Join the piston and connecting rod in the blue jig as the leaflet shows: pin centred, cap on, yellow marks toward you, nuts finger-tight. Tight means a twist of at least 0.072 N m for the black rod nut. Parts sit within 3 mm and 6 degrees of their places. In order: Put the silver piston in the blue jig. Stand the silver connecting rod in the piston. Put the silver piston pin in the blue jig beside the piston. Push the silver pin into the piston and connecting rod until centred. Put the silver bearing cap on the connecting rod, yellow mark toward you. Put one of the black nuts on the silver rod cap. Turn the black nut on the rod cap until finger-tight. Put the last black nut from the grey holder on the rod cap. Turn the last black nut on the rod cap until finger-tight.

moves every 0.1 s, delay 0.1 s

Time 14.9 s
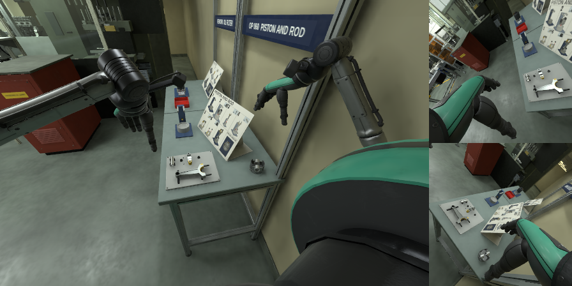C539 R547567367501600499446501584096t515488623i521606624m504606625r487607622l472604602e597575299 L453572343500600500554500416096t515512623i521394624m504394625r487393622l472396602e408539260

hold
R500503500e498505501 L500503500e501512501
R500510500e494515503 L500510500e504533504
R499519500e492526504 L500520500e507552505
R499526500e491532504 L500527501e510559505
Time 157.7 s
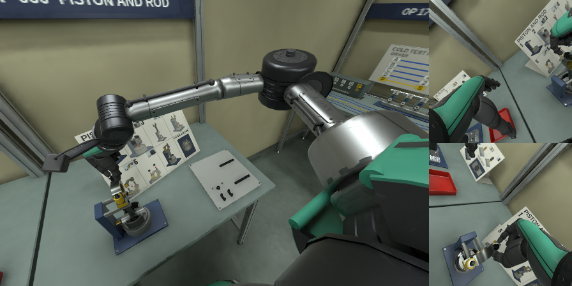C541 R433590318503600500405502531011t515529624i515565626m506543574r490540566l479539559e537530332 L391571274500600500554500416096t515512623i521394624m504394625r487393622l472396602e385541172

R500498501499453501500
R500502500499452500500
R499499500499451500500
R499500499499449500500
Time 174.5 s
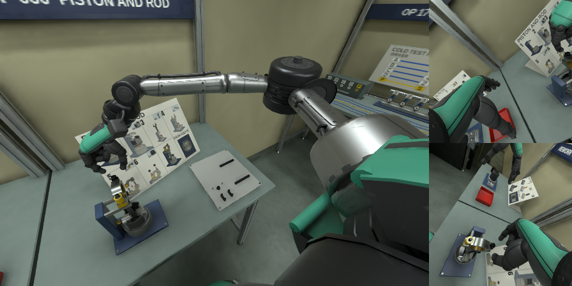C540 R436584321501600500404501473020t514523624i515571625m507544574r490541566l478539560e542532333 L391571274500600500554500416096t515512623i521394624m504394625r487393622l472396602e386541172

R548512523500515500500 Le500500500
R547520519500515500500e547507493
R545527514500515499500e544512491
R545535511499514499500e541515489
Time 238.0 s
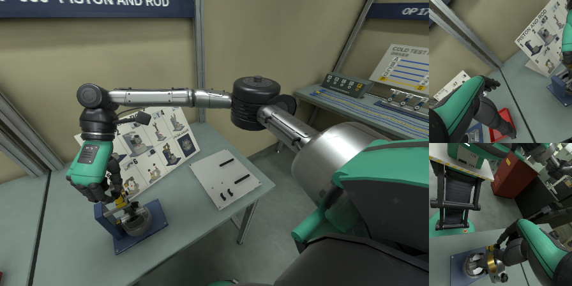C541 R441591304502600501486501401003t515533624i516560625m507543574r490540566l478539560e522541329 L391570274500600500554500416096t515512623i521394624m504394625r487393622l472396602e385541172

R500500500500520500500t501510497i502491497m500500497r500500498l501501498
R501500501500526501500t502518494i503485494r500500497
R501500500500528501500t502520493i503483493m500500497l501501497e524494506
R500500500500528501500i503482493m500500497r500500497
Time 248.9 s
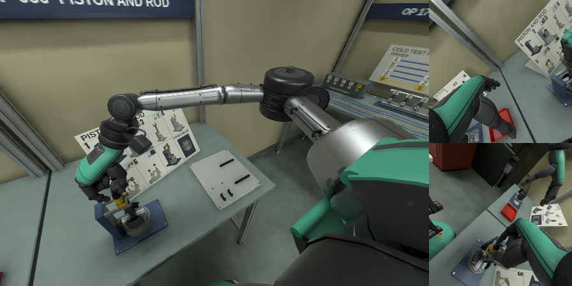C541 R440591304502600500424502434010t514529624i515564626m506543574r490540566l478539559e539537333 L391571274500600500554500416096t515512623i521394624m504394625r487393622l472396602e385541172

hold
hold
Rt501502500i501496500
Rt501504500i501494500
Ri501493500
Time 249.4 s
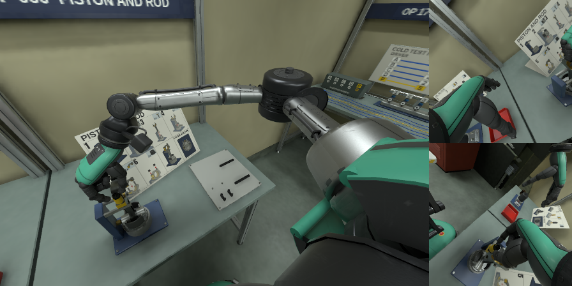C541 R441591304502600500426502433008t515530624i515563626m506543574r490540566l478539559e538537333 L391571274500600500554500416096t515512623i521394624m504394625r487393622l472396602e385541172

R500500500t500504500i500494500
Rt500502500i501494500
Rt500505498i501493497
Rt501517494i503482492m500500497r500500498l501501498
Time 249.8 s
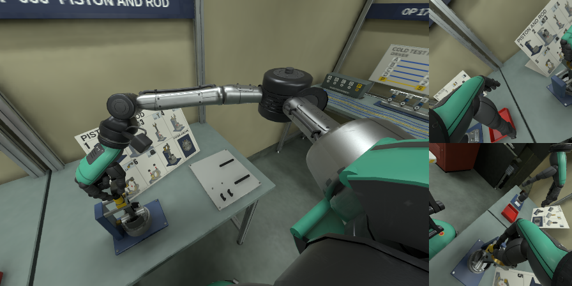C541 R440591304502600500426502433003t515532625i516557627m506543574r490540566l478539559e538537333 L391571274500600500554500416096t515512623i521394624m504394625r487393622l472396602e385541172

Rt503528488i505473486r500500497
Rt504530486i506472485m500500497r500500497l501500497
Rt504530487m500500497r500500497l500500498
R500499500i506472485m500500497r500500497l500500498
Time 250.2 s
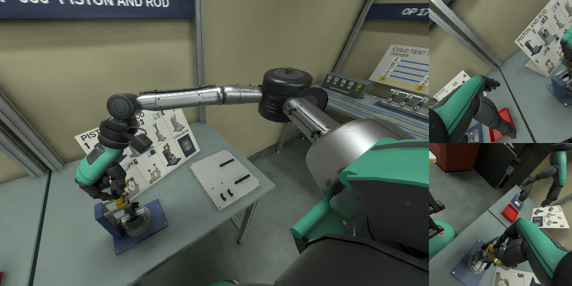C541 R441591304502600500426502433000t515534624i516556625m506543571r490540563l479539557e538538333 L391571274500600500554500416096t515512623i521394624m504394625r487393622l472396602e385541172

R500499500500499500500m500500497r500500497l500500498
Rm500500497r500500497l501501498
hold
Rm500500497r500501497l500501498
hold
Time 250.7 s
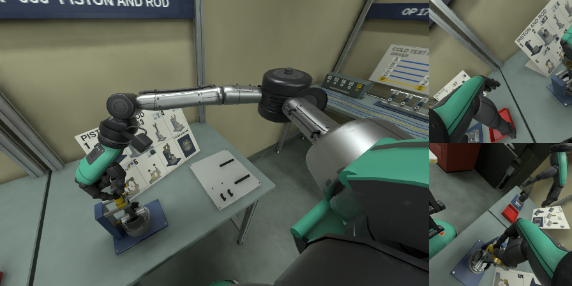C541 R440591304502600500426502432001t515534624i516556625m506544567r490540559l479540554e538538333 L391571274500600500554500416096t515512623i521394624m504394625r487393622l472396602e385541172

R500500500500501500500m500500497l500500498
R500499500500506500500e503493500
R500499500500511500500m500501498r500501499l500501499
R500499500500514500500
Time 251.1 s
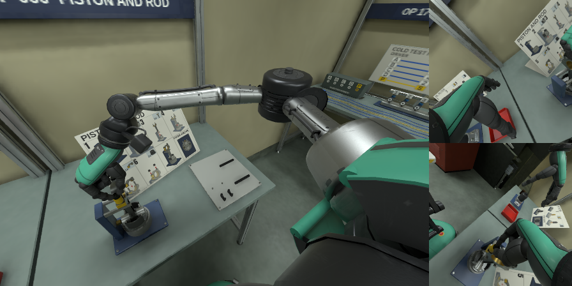C541 R440591304502600500424502435001t515534624i516556625m506544564r490541557l479541552e538537333 L391571274500600500554500416096t515512623i521394624m504394625r487393622l472396602e385541172

R500500500500515501500
R501499501500515501500r499501499
R500499501500514500500
R500499501500514500500
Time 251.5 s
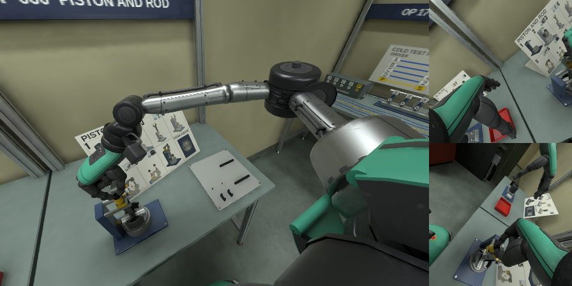C541 R440591304502600499413501451001t513534624i516555625m506545563r490542556l478542551e542534333 L391571274500600500554500416096t515512623i521394624m504394625r487393622l472396602e385541172

R500500501500515500500
R500499501501515500500t509530487r500501500e503487499
R499500501501514500500
R499500501500509500500
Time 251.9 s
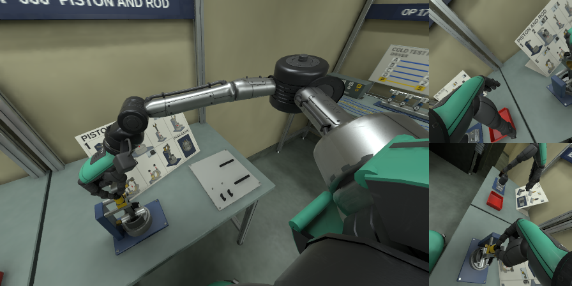C541 R440591304502600499405502470000t510535623i516555625m506545563r490542556l478542551e543531333 L391571274500600500554500416096t515512623i521394624m504394625r487393622l472396602e385541172

Rt512529487i505473486
hold
hold
Rt507516495i502486494
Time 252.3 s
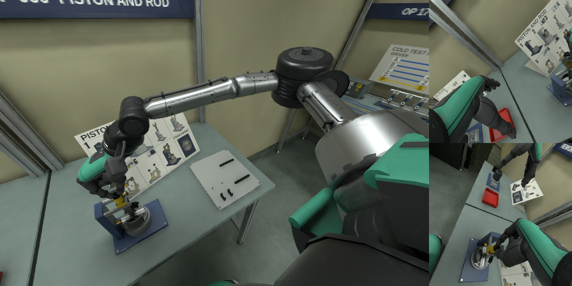C541 R440591304502600499403501477000t510535623i517555625m506545563r490543556l478542551e543528333 L391571274500600500554500416096t515512623i521394624m504394625r487393622l472396602e385541172

Rt499500500i499500500
Rt499499500i499501500
Rt500499500i499501500
Rt501499500i500502500
Rt501498500
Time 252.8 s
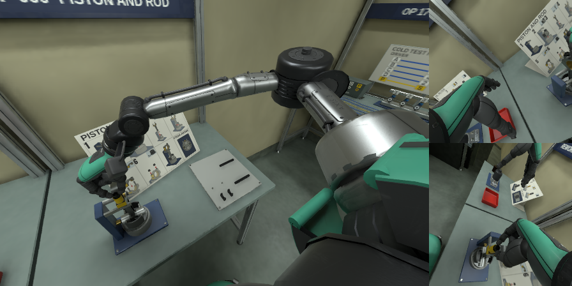C541 R440591305502600499403501477004t509532624i516557625m506545563r490543556l478542551e543528333 L391571274500600500554500416096t515512623i521394624m504394625r487393622l472396602e385541172

Rt503496500i499506499m500499504r500499502l501498502
Rt504497500i499507499r500498506l501497503
Rt504499500i499505500m500499508r500499505l500498505
Rr500499503
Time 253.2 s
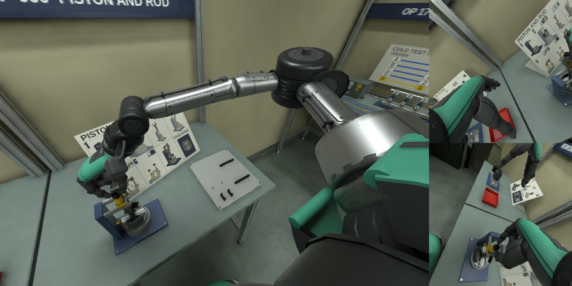C541 R440591305502600499403502477009t512529624i516562625m506544566r490541558l479540553e543528333 L391571274500600500554500416096t515512623i521394624m504394625r487393622l472396602e385541172

Rm500501504r500500502
Rm500500502r500500502l501500502
Rt501500501m500500502r500500502
Rr500500502l501500502
R500499500500498500500m500500502r500500502l500500502
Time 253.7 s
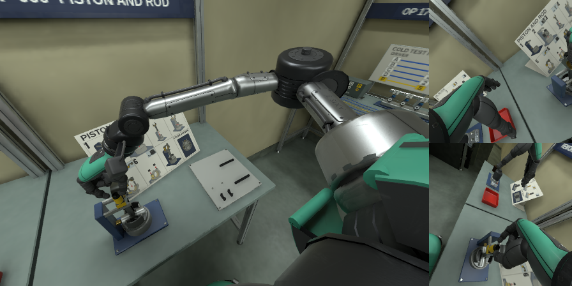C541 R440591305502600499403502477010t514529624i516565625m507543572r490541563l479539557e543529333 L391571274500600500554500416096t515512623i521394624m504394625r487393622l472396602e385541172

R500499500500495500500
R500499500500494500500r500499501
R501500499500495500500r500499501
R500500499500496500500
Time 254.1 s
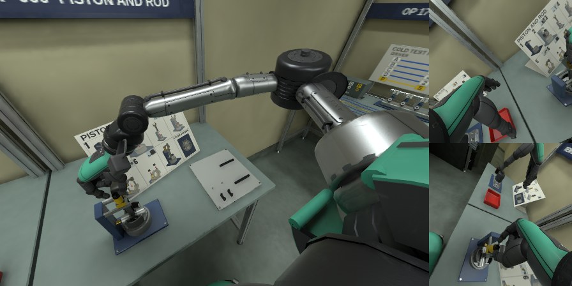C541 R440591305502600499404502472010t515529625i516564625m507543574r490541565l478539559e543529333 L391571274500600500554500416096t515512623i521394624m504394625r487393622l472396602e385541172

R500500500
R500499500
hold
hold
hold
